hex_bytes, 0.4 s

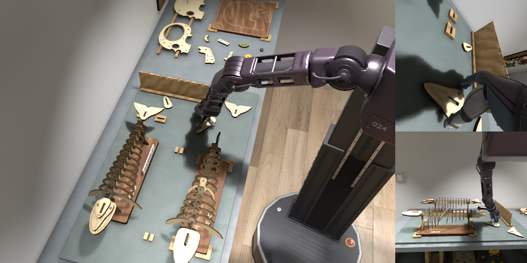R 38 1253 962, 32 94 11, -62 12 77, 72, tips 13 -3 105, 20 83 106, 5 82 105, -8 34 55, -18 33 50. Base. Camera 1289, 0 81 58, 100 0 0

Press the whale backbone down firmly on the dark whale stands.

74178B5148008008008E880289E8057FF7648047FF761801800800800800800800800800800
